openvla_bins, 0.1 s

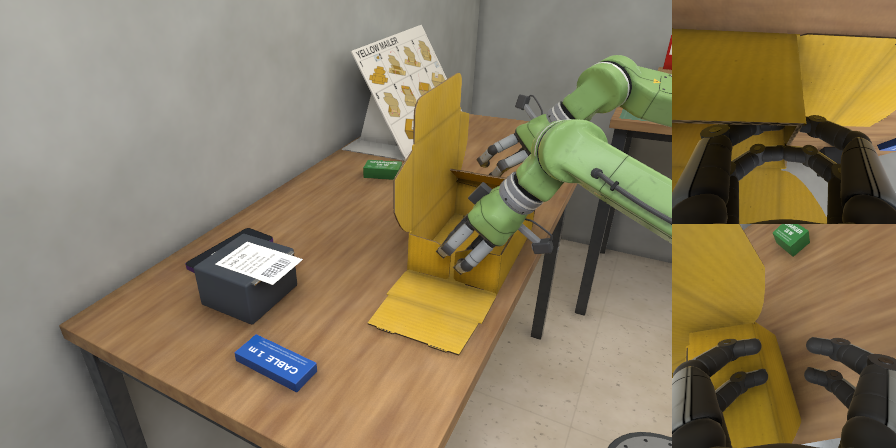R 312 -97 1018, -56 53 63, 72 -6 69, 44, tips 19 -30 130, 18 30 130, -18 30 131, -18 -26 129. L 188 53 842, -46 59 66, -51 44 -74, 0, tips 18 8 130, 18 -6 130, -18 -5 128, -18 5 128. Base. Camera 512, -5 -87 -48

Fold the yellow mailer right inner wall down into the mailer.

116 135 123 129 127 129 89 128 128 128 128 128 128 128 128 128 128 127 128 128 128 128 128 128 128 1 128 128 128 128 128 128 128 128 128 128 128 128 128 128 128
